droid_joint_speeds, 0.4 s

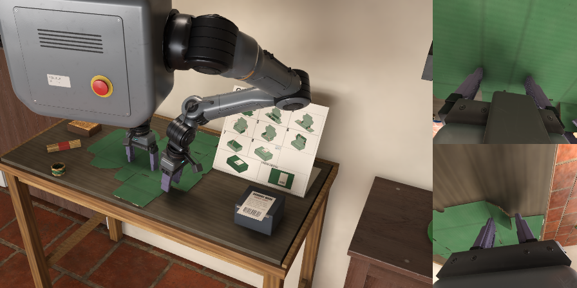R joints 54 34 -106 113 -48 -42 80, 265 -61 66, 8 22 -97, -96 30 -1, 44. L joints 61 20 -104 82 -61 -24 132, 403 91 30, 1 0 -100, -30 -95 0, 94. Torso joints 572. Base. Camera -844 -468 927, 83 19 -52, 24 -97 2

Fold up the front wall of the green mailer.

[0.06, 0.06, 0.05, -0.06, 0.01, 0.14, -0.09, 0.53, 0.00, 0.00, 0.00, 0.00, 0.00, 0.00, 0.00, 0.00, -0.001, 0.000, 0.000, 0.000]
